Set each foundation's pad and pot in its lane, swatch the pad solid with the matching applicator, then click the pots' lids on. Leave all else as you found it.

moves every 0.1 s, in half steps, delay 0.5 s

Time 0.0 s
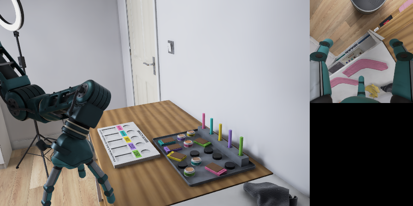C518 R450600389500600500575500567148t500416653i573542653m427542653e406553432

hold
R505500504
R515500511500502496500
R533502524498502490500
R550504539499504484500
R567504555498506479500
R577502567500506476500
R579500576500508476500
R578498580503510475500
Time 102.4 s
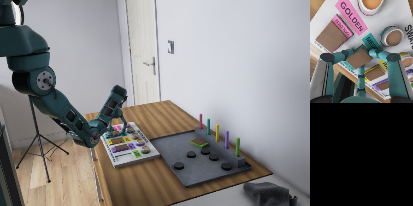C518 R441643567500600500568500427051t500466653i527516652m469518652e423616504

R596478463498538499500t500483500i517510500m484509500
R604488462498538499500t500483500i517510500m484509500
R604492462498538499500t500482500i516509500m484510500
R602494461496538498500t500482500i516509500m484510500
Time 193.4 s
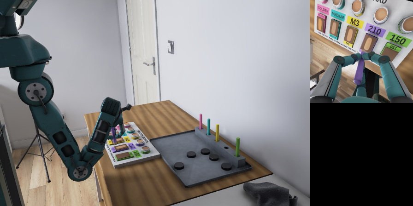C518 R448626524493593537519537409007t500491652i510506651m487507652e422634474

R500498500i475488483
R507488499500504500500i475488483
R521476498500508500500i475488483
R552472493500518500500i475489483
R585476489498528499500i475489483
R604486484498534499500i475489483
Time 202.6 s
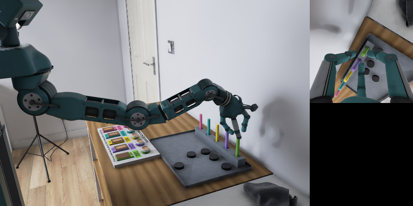C518 R578614491530595511411532469034t500475653i522513652m478513653e481583473

R500556500499500502500
R500552500499500502500
R500546500
R500536500497500501500
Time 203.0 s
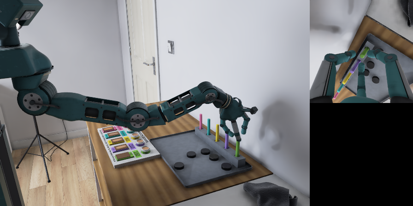C518 R578619491530595511410531469034t500475653i522513652m478513653e481585473

R500526500
R500514500
R500508500
hold
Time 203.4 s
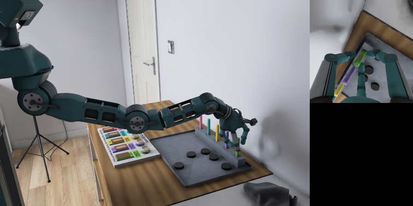C518 R578630491528595510410530468034t500475653i522513652m478513653e480587473

hold
hold
Rt500506500i496498500m505497500
hold
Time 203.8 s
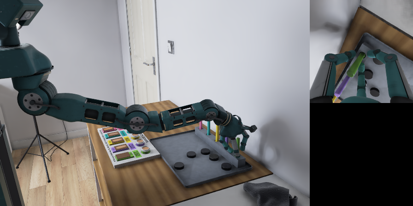C518 R578635491528596509410529468034t500475653i522513652m478513653e480587473

Rt500506500
Rt500506500i496498500m505497500
Rt500505500i496498500m505497500
Rt500505500i496498500m505497500
Rt500506500i496498500m505497500
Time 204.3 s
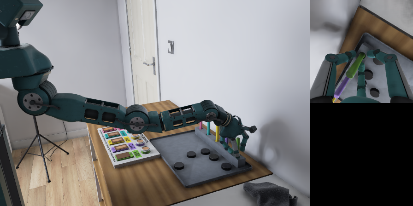C518 R578636491528596509410529468030t500478653i521512652m480512653e480587473

Rt500506500i496498501m505497500
Rt500500499i496498500m501500499
Ri495497500
Ri495497500
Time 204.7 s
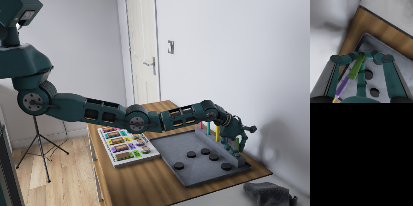C518 R578635491528596509410529468016t500485653i516509652m486508653e480587473

Rt500508497i495497497m508495496
Rt500516494i487492491m518489490
Rt500518492i483490487m522487487
hold
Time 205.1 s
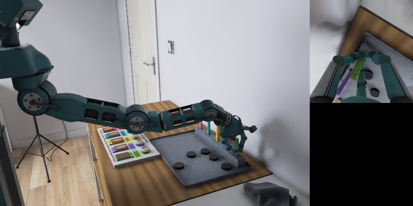C518 R578635491528596509410529468012t500486653i512507653m487507653e480587473

hold
R500496500e500492500
R500484500m521487487e500480500
R500468500e500466500
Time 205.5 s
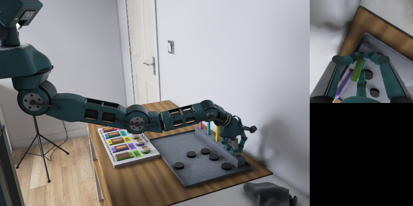C518 R578636491528596509410529468008t500488652i510506652m488507652e480587473

R500454500e500458500
R500444500t500516491i482490488m522487486e500454500
R500444500e500454500
R498450499t500517491i481490487m522486485e500454500
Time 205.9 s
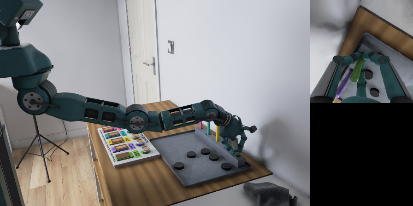C518 R578634491528596509410529468008t500489652i510506652m488507653e480585473

R498454499m522486485e500454500
R500456500m522486485e500454500
R500462500m522486485e500456500
R500474500e500462500
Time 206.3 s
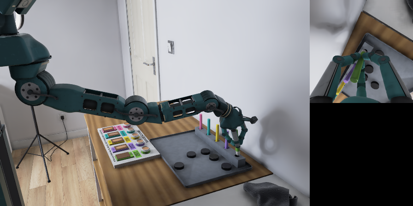C518 R578625491528596509410530468008t500489652i510506652m488507653e480578473

Ri481490487m522486485
R500500500i481490487m522486485
Ri481490487m522486485
Ri481490487m522486485
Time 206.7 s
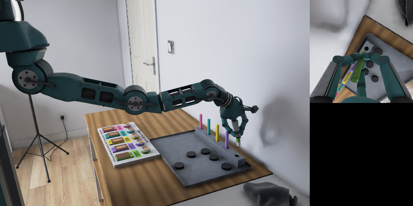C518 R578614491528596509410529468008t500489652i510506652m488507653e480566473

Ri481490487m522485485
R495498502t499517491i481490487m522485485
R480498504502494501500t499517491i481490487m522485485
R461500508502486501500t499517491i481490487m522485485
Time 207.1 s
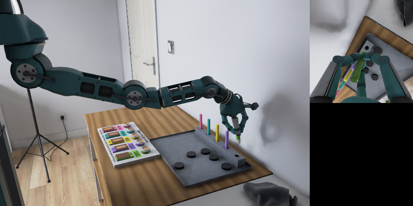C518 R578613491528596509410529468008t500489652i510506652m488507653e480564473

R436502514501478498500i481490487m522485484
R415506522501470498500t499519489i478489485m525484482
R399508528501466498500t499521488i476488483m527483480
R394508530503462499500t499521487i476487482m527482479
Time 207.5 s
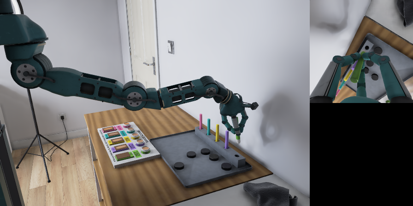C518 R576613491528596510410529467008t500489652i510506652m488507653e479567473

R391510531503460499500t499521487i476487482m527482479
R394510528502460501500t499521487i476488482m527482479
R394510530502460501500t499521488i476488482m527482479
R393510532502460501500t499521488i476488483m527482480
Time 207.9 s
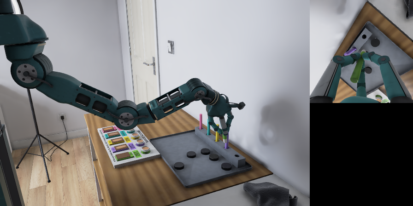C518 R560613495527595516419531450007t500489652i510506652m488507653e468587471

R393510532502462501500t499521488i476488483m527482480
R393510532504460500500t499521488i476488483m527482480
R393510532504460500500t499521488i476488483m527482480
R394510530504460502500t499521488i476488483m527482480
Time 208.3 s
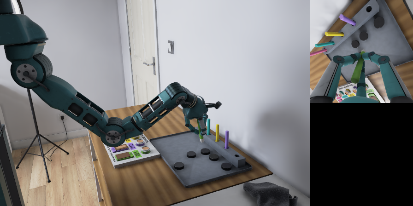C518 R540615501523595523434533432007t500489652i510506652m488507653e459598470

R395512531502460501500t499521488i476488483m527482480
R398514530502462501500t499521488i476488483m527482480
R405518529504466502500t499521488i476488483m527482480
R418522524503468503500t499520488i476488483m527482479
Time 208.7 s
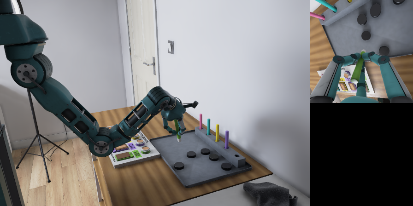C518 R514618509516594531459535416007t500489652i510506652m488507653e444609470

R441524519501476503500t499520488i476488483m527482479
R464524512502484501500t499520488i476488483m527482479
R482518505t499520488i476488483m527482479
R495510502t499520488i476489483m527482479
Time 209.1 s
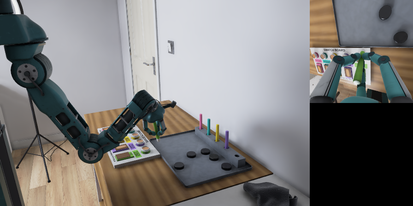C518 R492620515508593536483536408007t500489652i510506652m488507653e434614470

R499504502t499520488i476489483m527482479
Rt499520488i476489483m527482479
Rt499520488i476489483m527482479
Rt499520488i476489483m527482479
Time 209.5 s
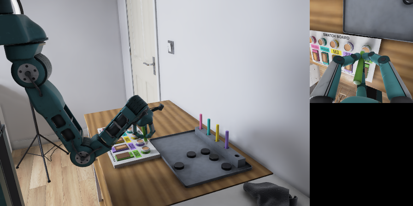C518 R483625517503593537495537407007t500489652i510506652m488507653e428616470

Rt499520488i476489483m527482479
Rt499520488i476489483m527482478
R501502498t499520488i476489483m527482478
R500506496t499520488i476489483m527482478
R498510490t499520488i476489484m527482479
R498518490t499520488i476490484m527482479
R497522492t499520488i476490484m527482479
R498518495t499520488i476490484m527482479
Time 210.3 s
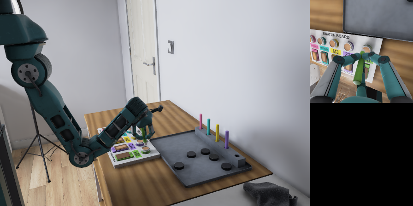C518 R483626518502593537494537407007t500489652i510506651m488507653e427617470

R501510498t498520488i476490484m527482479
Rt498520488i476490484m527482479
R499504502t498520488i476490484m527482478
R499494502t498520488i476490484m527482478
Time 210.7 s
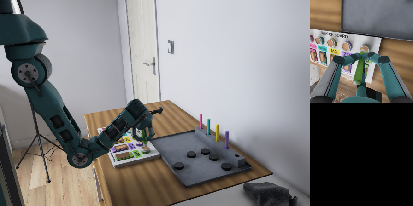C518 R482628516502593537494537407007t500489652i510506651m488507653e426617469

R492484498t498520488i476490484m527482478
R474482490t498520488i476490484m527481478
R453488483t498520488i476490484m527481478
R442498478t498520488i476490484m527481478
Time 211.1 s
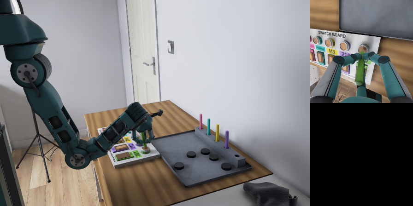C518 R482630515503593538494538408007t500490652i510506651m488507653e425618468

R440506477t498520488i476490484m527481478
R446516479t498520488i476490484m527481478
R453522483t498520488i476491484m527481478
R468522488t498520488i476491484m527481478
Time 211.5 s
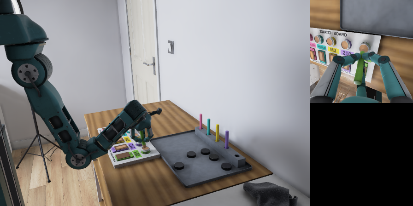C518 R479627514502593537494537407007t500490652i510506651m488507653e422619468

R479516493t498520488i476491484m527481478
R479510493t498520488i476491484m527481478
R470504488t498520489i477491485m528481478
R458502485t498519489i477491485m528481478
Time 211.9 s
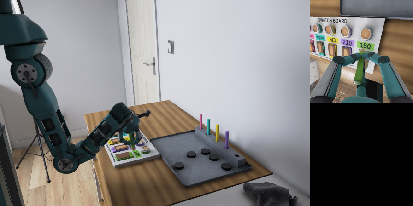C518 R467629509503593537494538407007t500490652i510506651m488507653e410621465

R453502483t498519488i477491485m528481477
R457502484t498519488i477491485m529481476
R470502488t498519489i477491486m529481477
R498502499t498519489i477492485m528481476
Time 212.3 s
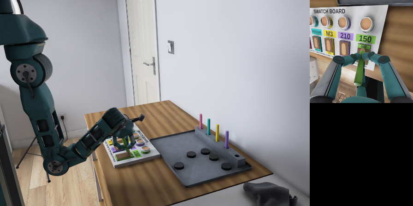C518 R462632507503593538494538408007t500490652i510506651m488507653e403621465

R524502509t498516492i480494489m525483481
R542502515t498518490i478492487m527482479
R549504518t498519489i477492486m528481478
R544506518t498520488i476491484m527481478
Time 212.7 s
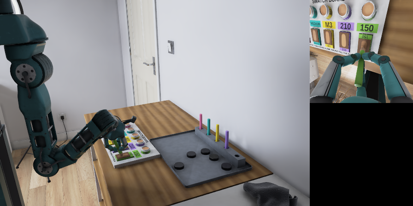C518 R453632504503593538494538408007t500490652i510506651m488507653e395621464

R533504515t498520488i475491484m527482479
R507504503t498520489i475491484m527482480
R483504494t498520489i475491484m527482480
R463504485t498520489i475491484m526482480
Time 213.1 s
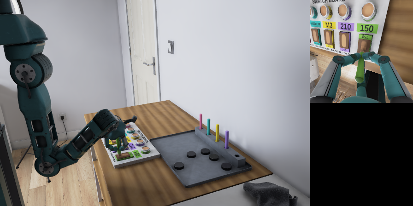C518 R457631506502593537494537407007t500489652i511506652m489506652e402622465

R455504483t498520489i475491484m527482480
R458502485t498519489i476491484m529481476
R468500488t498519489i476491485m530480476
R481492493t498519489i476492485m529481476
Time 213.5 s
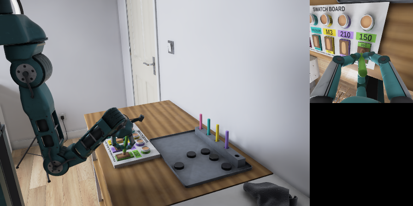C518 R462632507501593537494537407007t500489652i511506652m489506651e405621465

R491484496t498519489i476492485m528481478
R498474499t498519489i476492485m528481478
R498470499499500502500t498519489i476492485m528481478
R500476500t498519489i476492485m528481478
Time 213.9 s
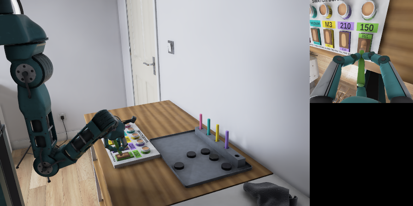C518 R453632504503593538494538408007t500490652i510506652m488507653e395621464

R500488500t498519489i476492485m528481478
R500496500t498519489i476492485m528481478
Rt498519489i476492485m528481478
Rt498519489i476492485m528481477
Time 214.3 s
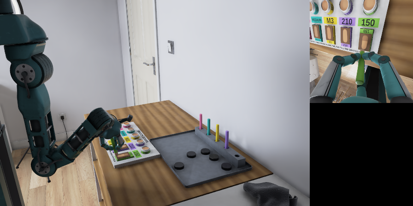C518 R451628503502593537494537407007t500490652i510506652m489507653e397622464

Rt498519489i476492485m528481477
Rt498519489i476492485m528481477
R502508501501500498500t498519489i476492485m528481477
R504518500t498519489i476492485m528481477
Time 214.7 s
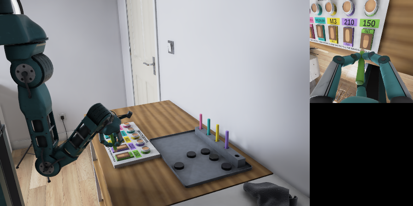C518 R451625503502593537494537407007t500490652i510506652m489507653e399622464

R503526499t498519489i476492485m528481477
R503530499t498519489i476492485m528481477
R503524499t498519489i476492485m528481477
R504514500t498519489i476492485m528481477
R515506505t498519489i476493485m528481477
R530504512t498519489i476493485m528481477
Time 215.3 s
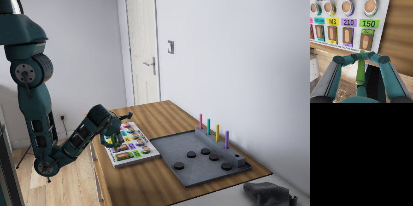C518 R451628503502593537494538407007t500490652i510506652m489507653e396622464

R544504518t498519489i476493485m528481477
R550504521t498519489i476492485m527482478
R544504518t498519489i475492484m527482479
R529504513t498519489i475492484m527482479
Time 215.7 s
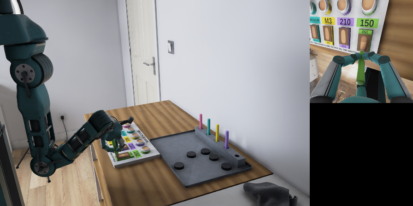C518 R452632503503593538495538408007t500490652i510506652m489507653e396621464

R505504503t498519489i475492484m527482480
R481504493t498519489i475492484m527482480
R462504487t498519489i475492484m527482480
R455504483t498519489i475492484m527482480
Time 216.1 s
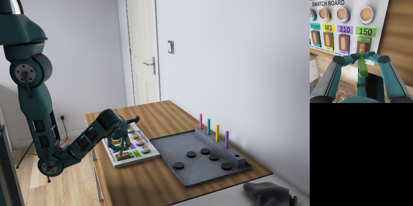C518 R460632506502593537494537407007t500489652i511506652m489506651e405621465

R458502485t498518489i475492484m529481477
R466500488t498518490i476493485m530481476
R477492492t498518490i476493485m529481476
R489484495t498518490i476493485m528482477
